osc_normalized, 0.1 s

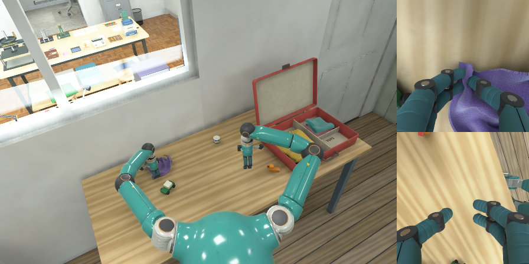R 469 -174 226, 0 0 -100, -100 1 0, 29, tips 0 -24 145, 12 23 147, -12 22 146. L 622 354 20, 0 1 -100, 90 43 0, 2, tips 0 16 146, 12 -4 148, -12 -4 148. Base. Camera -478 44 1334, 74 1 -67, -7 -99 -9

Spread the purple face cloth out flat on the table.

[0.000, 0.000, 0.000, 0.000, 0.000, 0.000, 0.54, 0.000, 0.000, 0.000, 0.000, 0.000, 0.000, 0.000, 0.000, 0.000, -0.003, -0.003, 0.006, 0.000, 0.000, 0.000, 1.00, 0.000, -0.085, -0.067, 0.000, 0.070, -0.053, 0.000, 0.069, -0.051, 0.000, 0.000, 0.000]
